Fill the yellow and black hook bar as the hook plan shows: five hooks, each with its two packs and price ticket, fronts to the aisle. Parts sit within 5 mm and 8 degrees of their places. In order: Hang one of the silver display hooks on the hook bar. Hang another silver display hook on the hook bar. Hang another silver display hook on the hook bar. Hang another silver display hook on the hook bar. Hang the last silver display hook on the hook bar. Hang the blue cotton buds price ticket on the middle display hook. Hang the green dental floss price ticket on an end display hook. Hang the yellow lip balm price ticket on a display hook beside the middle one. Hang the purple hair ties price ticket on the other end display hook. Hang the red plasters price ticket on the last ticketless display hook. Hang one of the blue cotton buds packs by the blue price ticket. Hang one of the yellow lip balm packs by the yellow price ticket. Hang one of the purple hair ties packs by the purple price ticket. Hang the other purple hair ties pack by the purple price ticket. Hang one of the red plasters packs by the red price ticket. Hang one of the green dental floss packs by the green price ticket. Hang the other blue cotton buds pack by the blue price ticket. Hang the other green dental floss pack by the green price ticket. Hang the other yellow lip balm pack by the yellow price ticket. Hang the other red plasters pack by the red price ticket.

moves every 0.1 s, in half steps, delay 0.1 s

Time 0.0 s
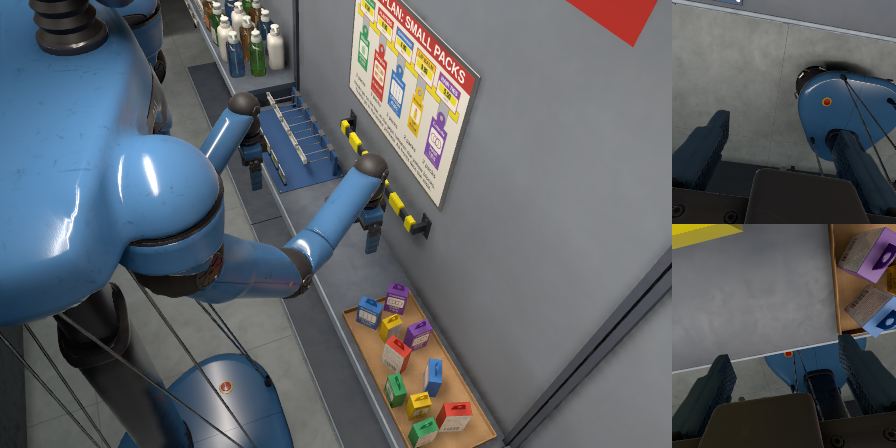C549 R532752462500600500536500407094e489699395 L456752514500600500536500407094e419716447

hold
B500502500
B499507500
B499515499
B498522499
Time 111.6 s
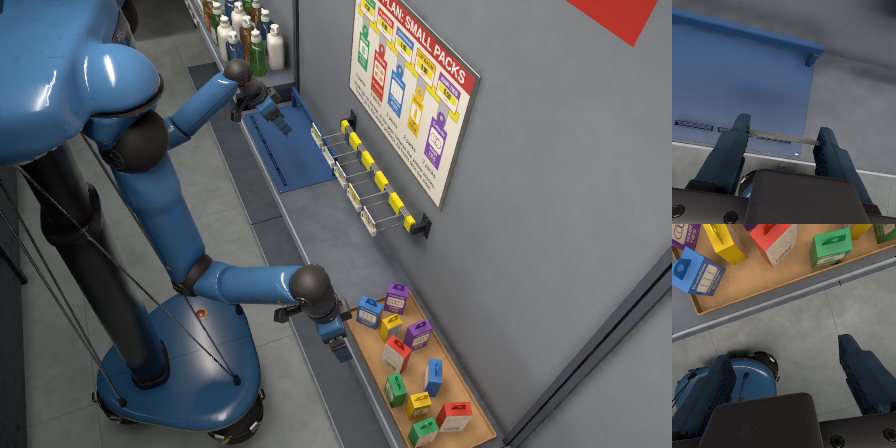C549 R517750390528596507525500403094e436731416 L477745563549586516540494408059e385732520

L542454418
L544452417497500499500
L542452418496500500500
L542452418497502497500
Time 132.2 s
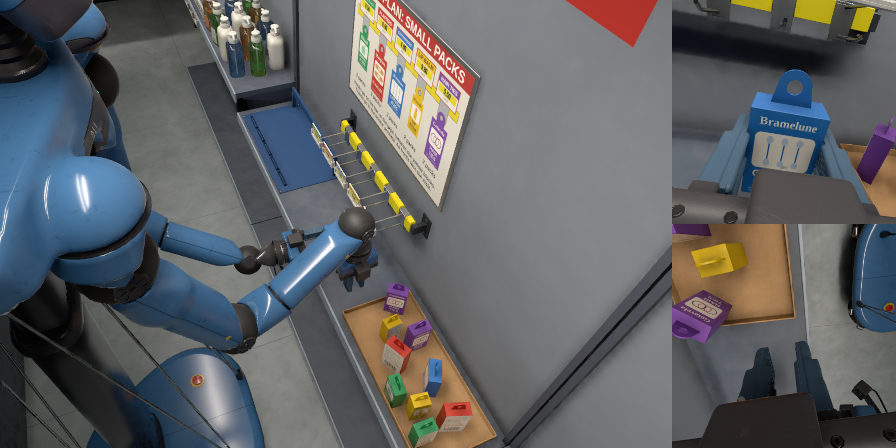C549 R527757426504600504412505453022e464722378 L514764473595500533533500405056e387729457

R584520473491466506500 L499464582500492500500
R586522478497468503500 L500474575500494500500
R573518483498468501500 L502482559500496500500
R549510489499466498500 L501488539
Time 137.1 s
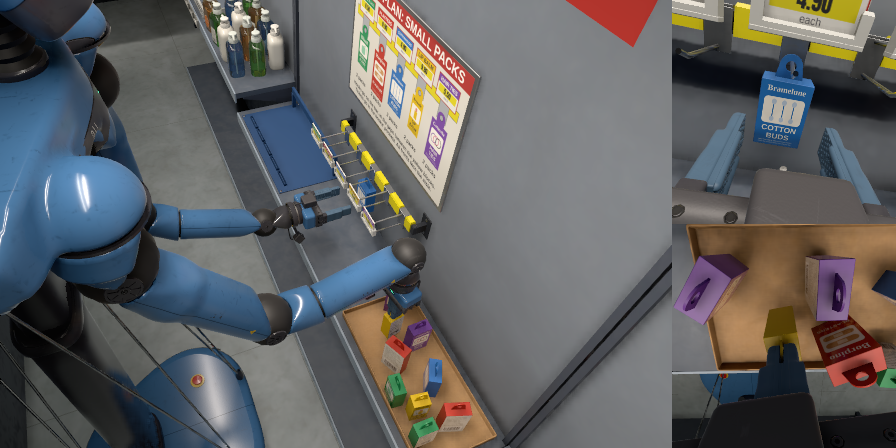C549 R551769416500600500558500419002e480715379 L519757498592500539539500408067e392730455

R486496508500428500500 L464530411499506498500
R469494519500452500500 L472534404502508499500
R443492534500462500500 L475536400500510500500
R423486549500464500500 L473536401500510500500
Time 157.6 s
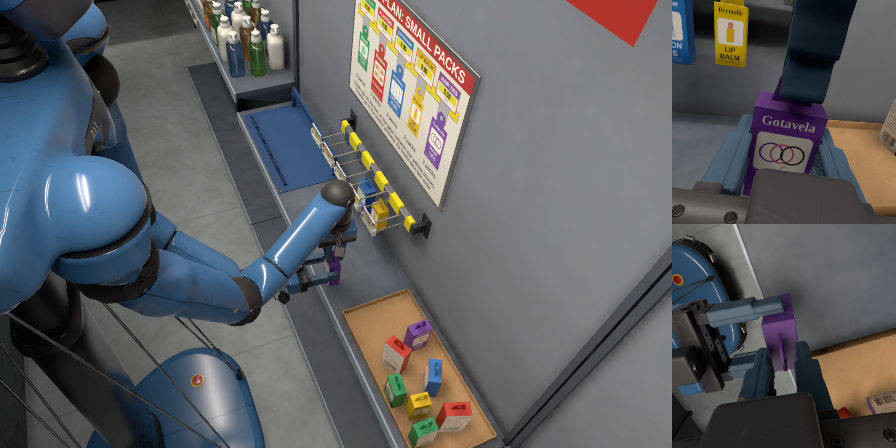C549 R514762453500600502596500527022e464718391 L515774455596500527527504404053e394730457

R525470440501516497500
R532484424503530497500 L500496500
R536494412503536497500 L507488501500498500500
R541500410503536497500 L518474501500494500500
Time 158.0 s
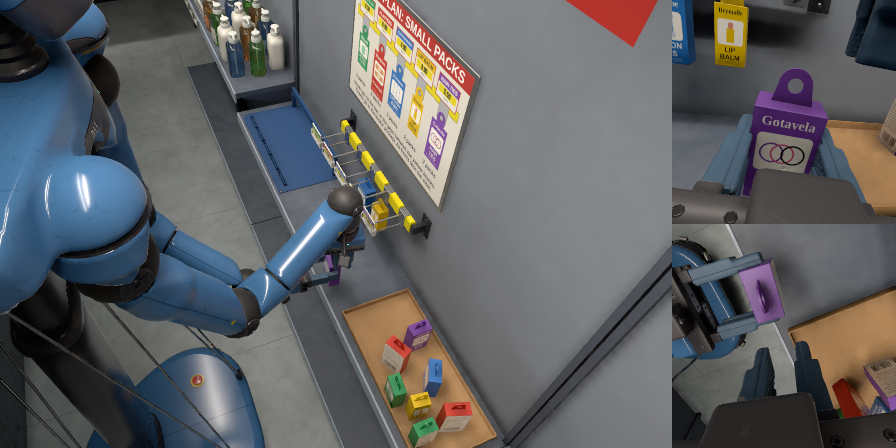C549 R519756440502600504599498515022e464721384 L515774455596500527527504404053e394730457

R552504421500536500500 L533452506497490499500
R564506435497536503500 L547436509495488498500
R580506452493538505500 L554436511495488498500
R590508466494538507500 L551446508495488498500
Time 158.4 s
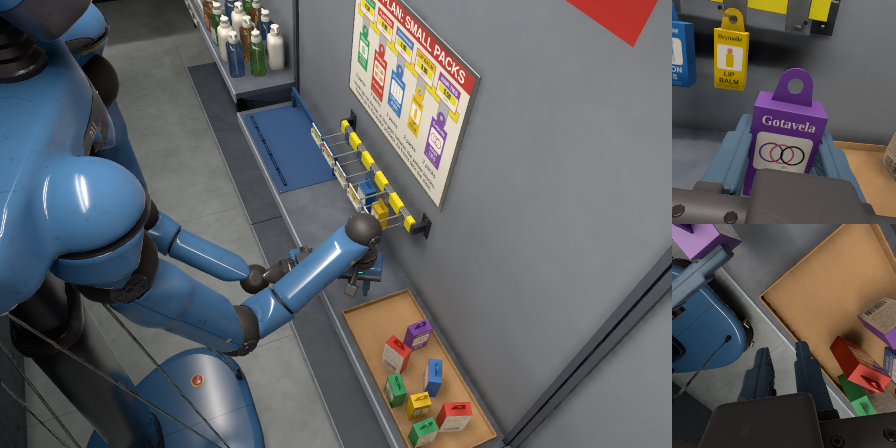C549 R530756422503600504599498487022e466722377 L522764456594500534534502406053e397730456

R596510472497536503500 L540462503
R597510474498536501500 L526480500
R595506474497536499500 L511492500
R587506475499536498500
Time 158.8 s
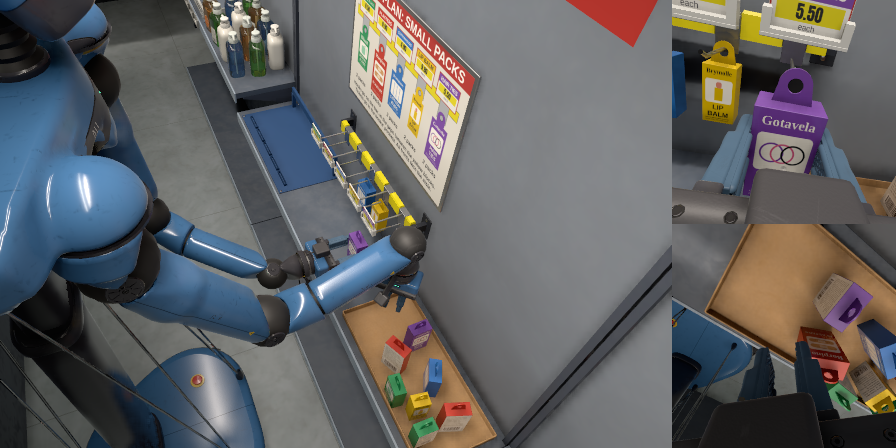C549 R551759415499600501591501459022e481714379 L531756457592500539539500408053e404729454

R566504482499536498500
R546502490499542498500
R523502497501566497500
R506500500501586497500
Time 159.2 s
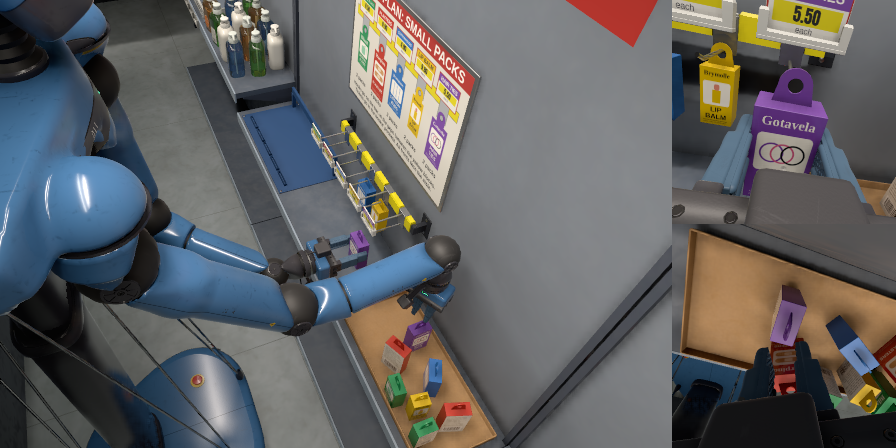C549 R567760411500600500575500434022e493705380 L531755457592500538538500408053e404729454

R498498501500558500500
R498498501500520500500 L500498500500498500500
L500500500
hold
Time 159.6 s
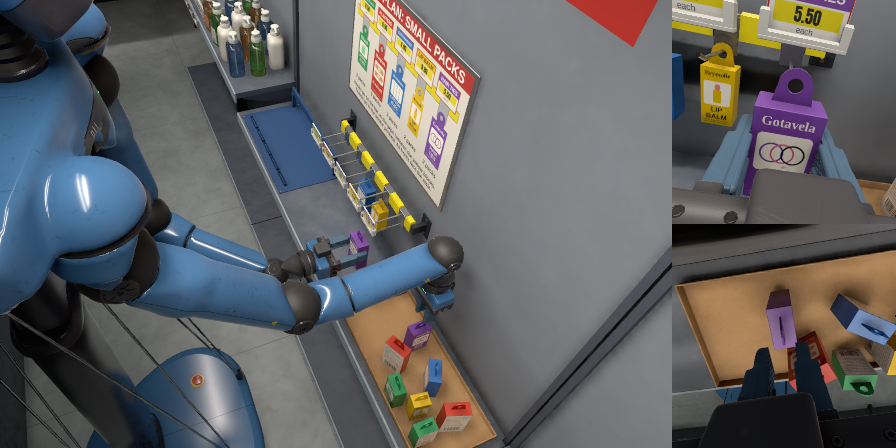C549 R567760411500600500542500409022e493705380 L531755457592500539539500408053e404729454

hold
hold
R498504501 L508498503
R498510501 L516498508498500501500
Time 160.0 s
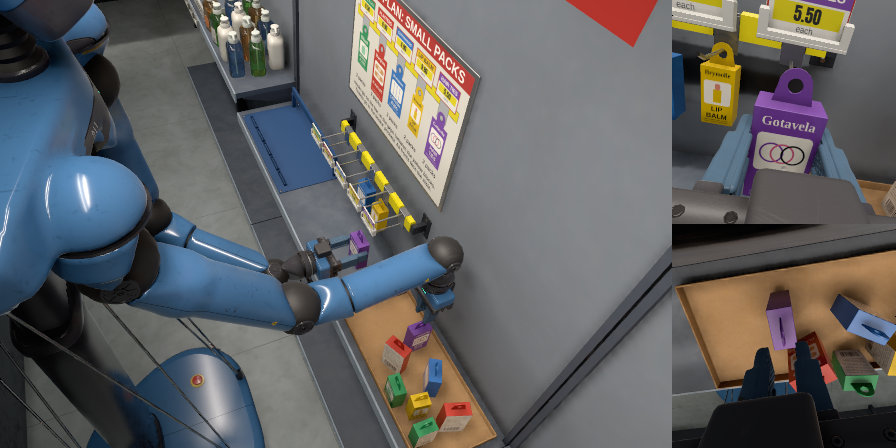C549 R567760411500600500542500409022e493705380 L531755457592500539539500408053e404729454

R500520500 L527498513499500503500
R502526499500502500500 L532498515499500503500
R503530501 L529500512
R501530502 L523504510
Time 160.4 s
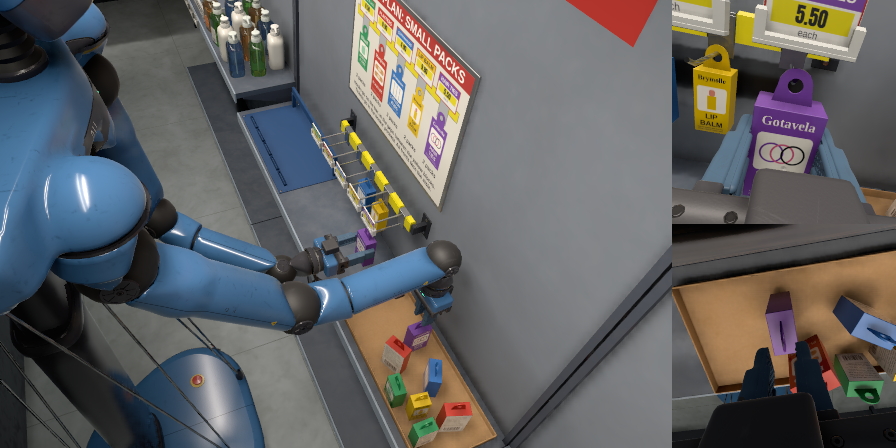C549 R567764411500600500542500409022e493705380 L537755460592501539539499408053e409729453

R498526501 L518504508
R497524499 L516504507
R497522499 L518502508
R500520500 L523502510
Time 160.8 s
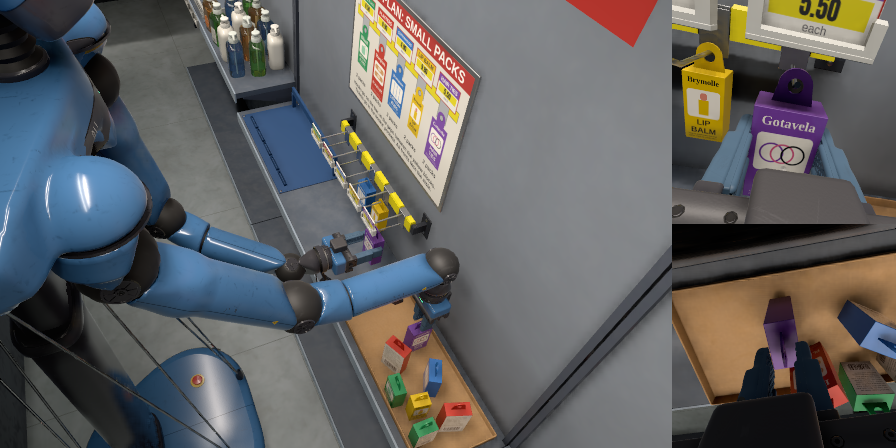C549 R567771411500600500541500409022e494705380 L541756462592501539539499408053e414728453

R502516499 L531500513
R500510500 L537500517
L540500518
L537500517
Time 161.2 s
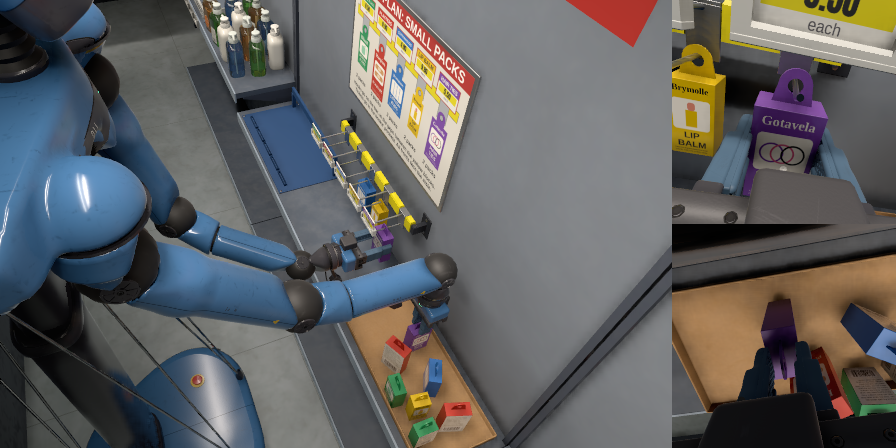C549 R567774411500600500541500409022e494704381 L548756465592501539539499408053e421726453

L526502511
L513504506
hold
hold
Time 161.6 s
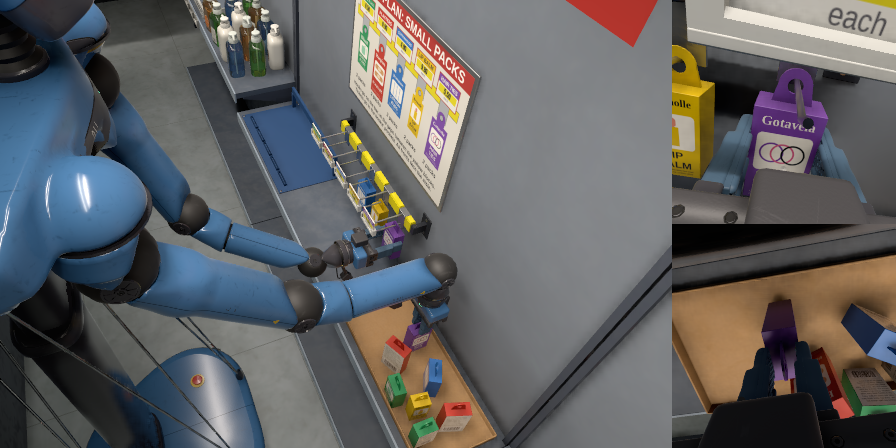C549 R567775411500600500541500409022e494704381 L554757467592501539539499408053e428724453

hold
hold
R500500500500500500478 L500500500500500500510
hold
hold
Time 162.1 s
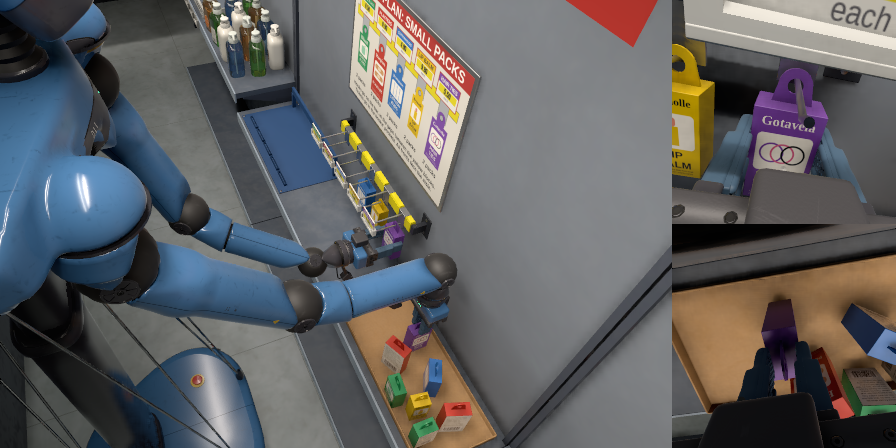C549 R567775411500600500541500409021e494704381 L554757467592502539539499408053e428724453

hold
hold
hold
R500496500 L499498498
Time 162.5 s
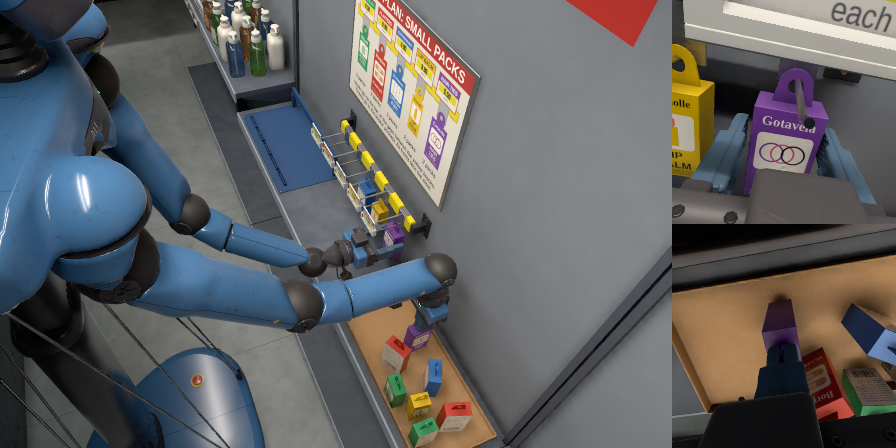C549 R567775411500600500541500409002e494704381 L554757467592502539539499408063e428724453

R500490500 L491498495
R500482500 L479500491
R496468500 L458500482
R489458500500504500500 L437498474
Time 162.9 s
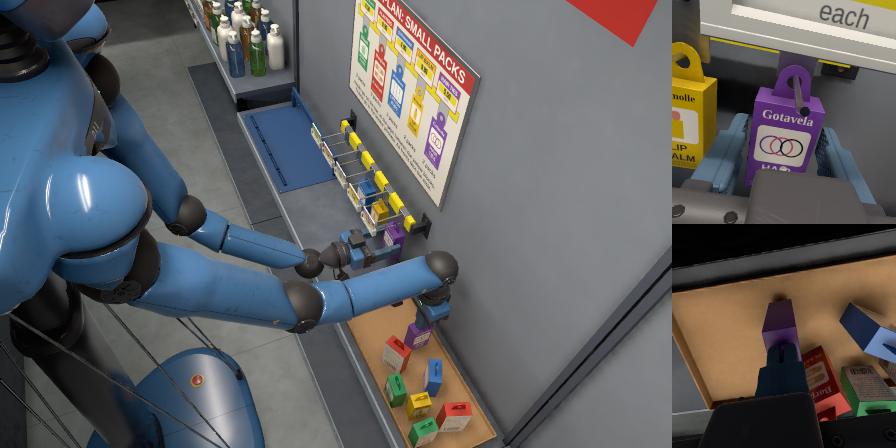C549 R568772411500600500541500409002e494704380 L551757466592502539539499408063e425725452

R474466500500516500500 L420498468
R457478500500530500500 L410502463500502500508
R444490501501536502500 L408514466500504500500
R439496503501536502500 L411526471501506497500
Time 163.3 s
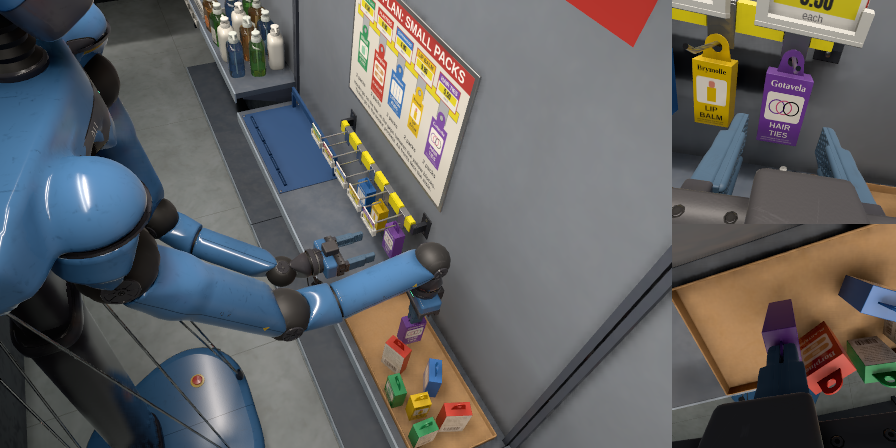C549 R561765411501600500526500404002e488709379 L533758458592502538538499408063e408729453

R435498505498538501500 L410536476501508497500
R434498503498538501500 L412544480501510497500
R434498503501536502500 L414548481501510497500
R436500502501536502500 L420548483502510499500
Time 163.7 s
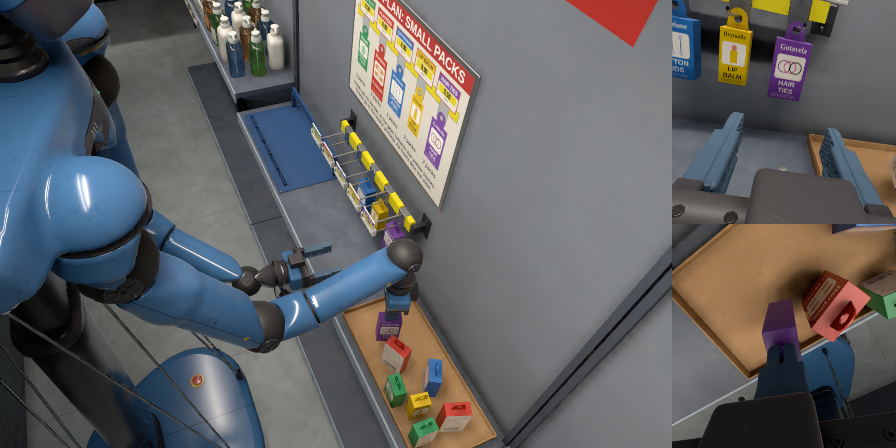C549 R546765412500600500498500400002e477717377 L513767454595501532532499405071e392730458

R438500506500536500500 L438536486502508499500
R442498512500536500500 L462522492502506499500
R453500528501536502500 L481510497
R464500545501536502500
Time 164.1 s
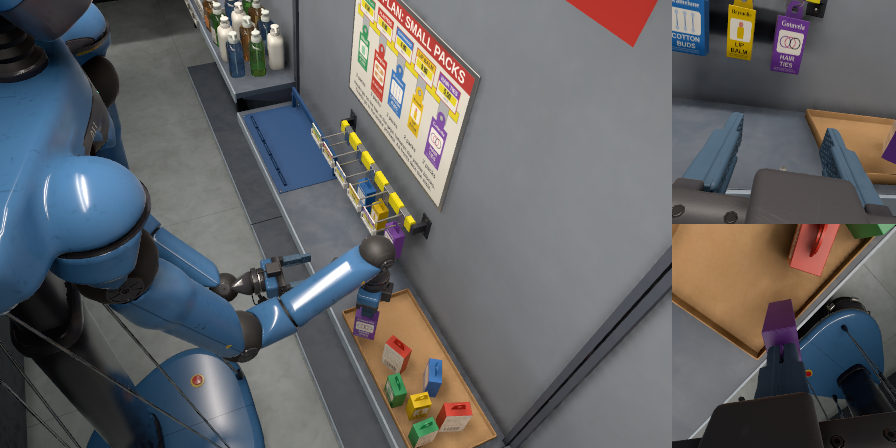C549 R533764414500600500470500405002e466722374 L501774451596500527527500404071e384729461

R471500555500536500500
R472500559500538500500
R472500559500538500500 L500500500
R471498557500536500500
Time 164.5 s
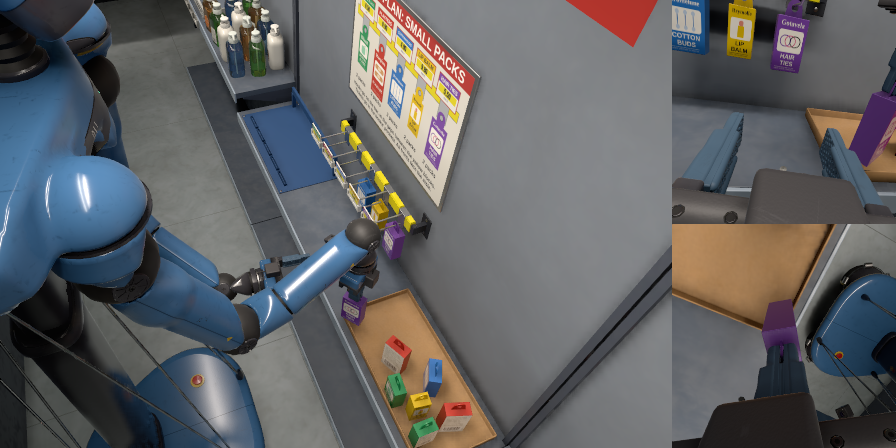C549 R526765427500600500444500417002e464722378 L501774451596500527527500404071e384729461

R471498557502536499500
R472500559502536499500
R472500559501536502500
R471498557501538502500
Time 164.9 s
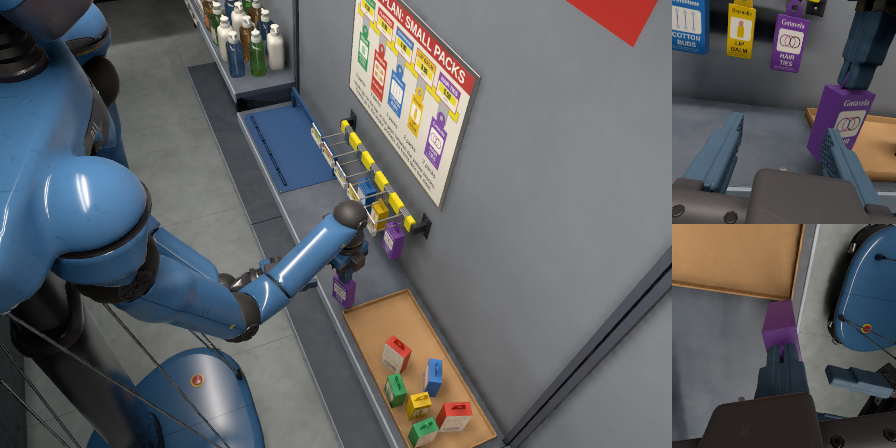C549 R520765440500600500423500436002e464721384 L501774451596500527527500404071e384729461

R471498557500538500500
R472500552500536500500
R480500541502536499500
R486498525502534499500
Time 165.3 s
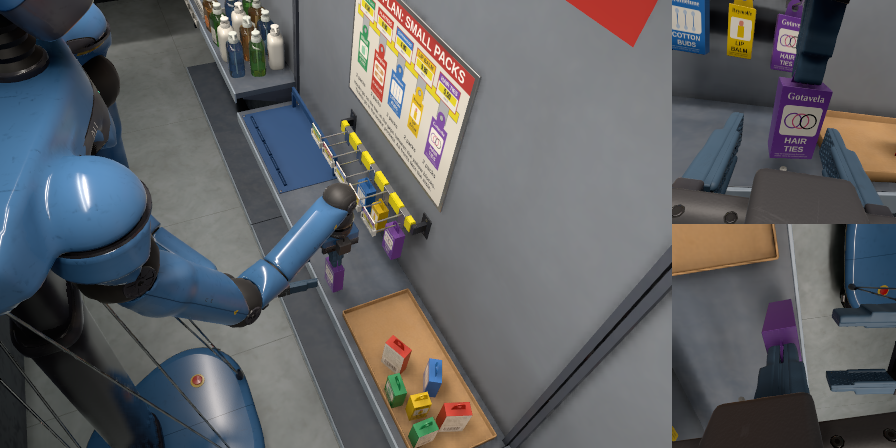C549 R514765452500600499408500460002e464718390 L501774451596500527527500404071e384729461

R492498512500520500500
R499498503500506500500
hold
R500500500
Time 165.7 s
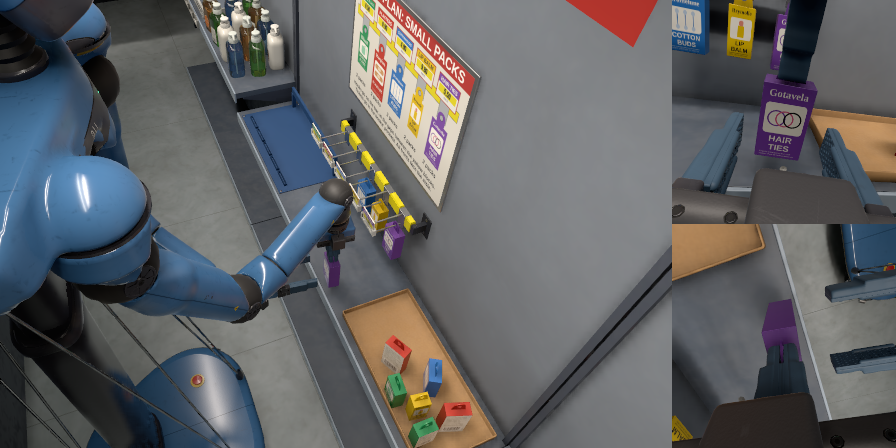C549 R513764454500600500404500472002e464717392 L501774451596500527527500404071e384729461

L502500499
L510500503
L519498505
L531498507
L541500509
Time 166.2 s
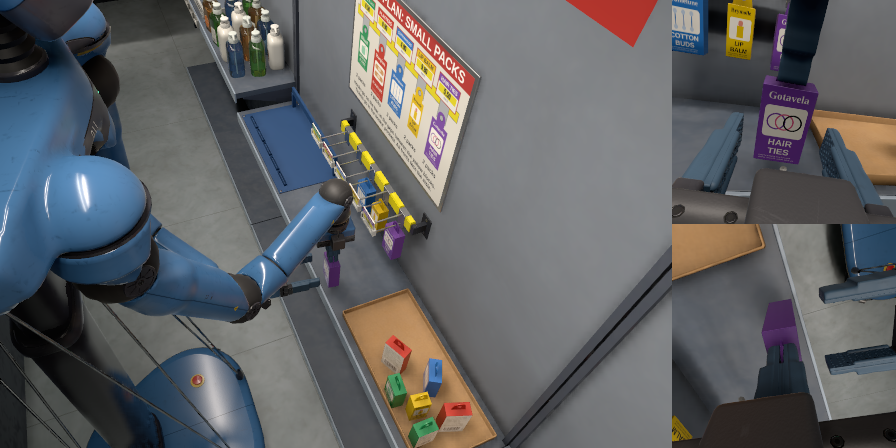C549 R513765454500600500404500472002e464717392 L503774452596500527527500404071e385729461

L541500511
L539498510497498499500
L529500508
L517500506500500500500
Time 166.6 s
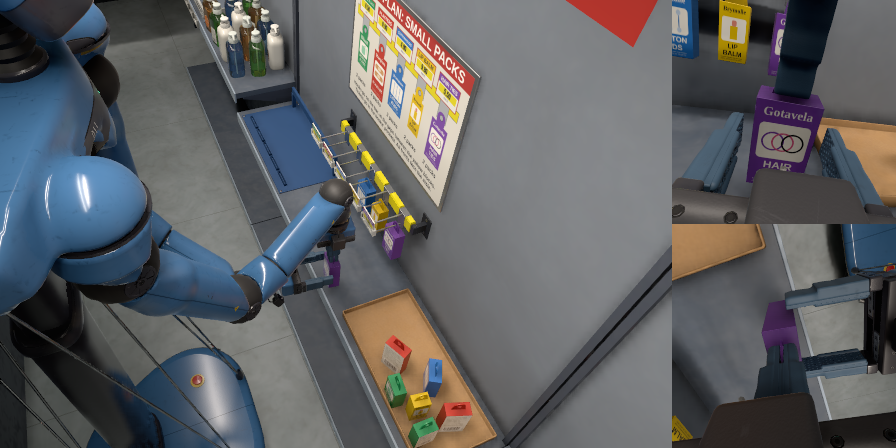C549 R513765454500600500404500472002e464717392 L512774454596500528528500404071e392730457

hold
L501500502
L500500500500500500478
hold
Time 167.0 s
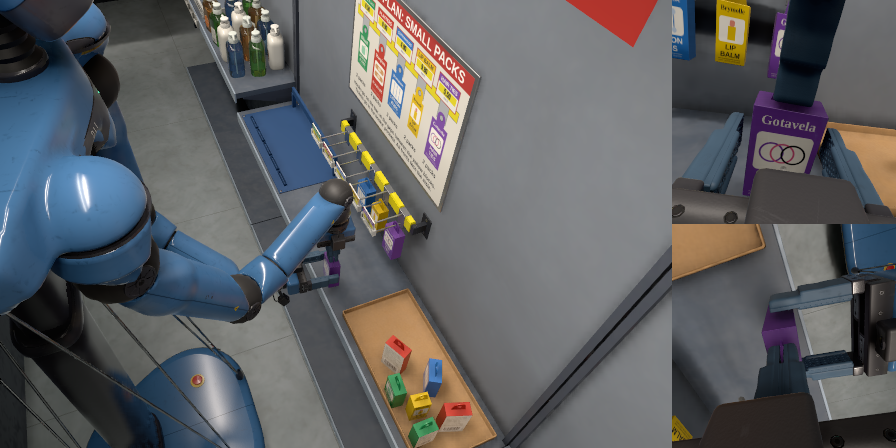C549 R513765454500600500404500472002e464717392 L515774455596500528528500404071e394730457

hold
hold
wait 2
R500498500500500500520
hold
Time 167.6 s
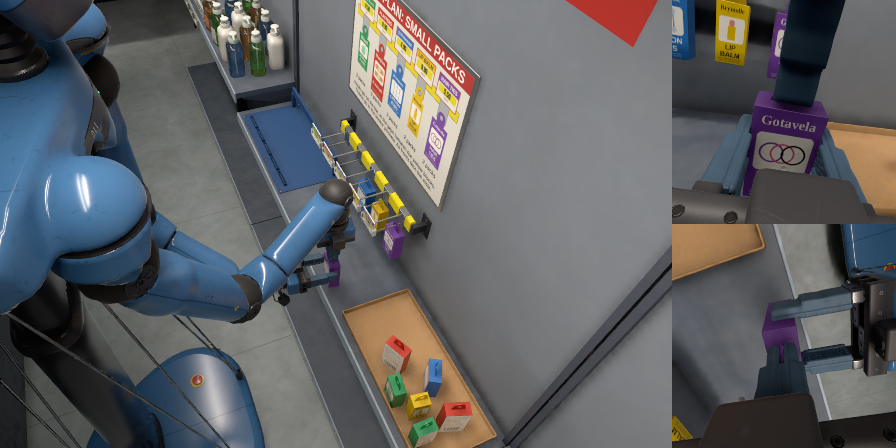C549 R513765454500600500404500472002e464717392 L515774455596500528528500404053e394730457

R500500500
hold
hold
hold
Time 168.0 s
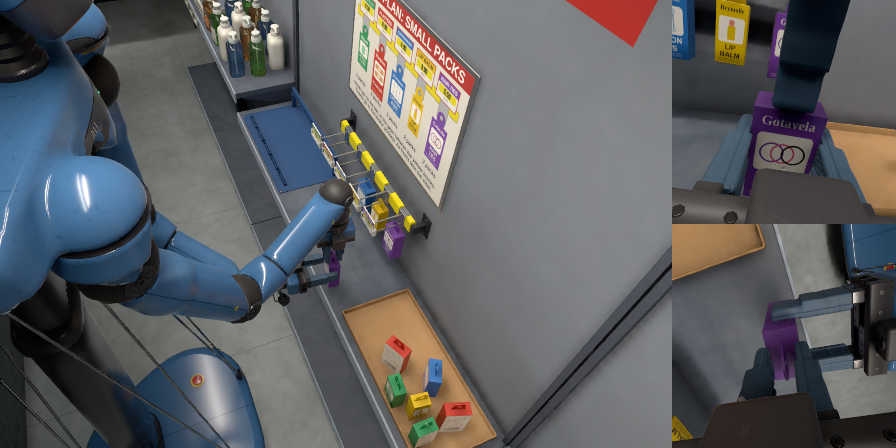C549 R513765454500600500404500472022e464717392 L515774455596500527527500404053e394730457

R499498498
R501488493
R506478487
R515466472
R524460458 L500496500
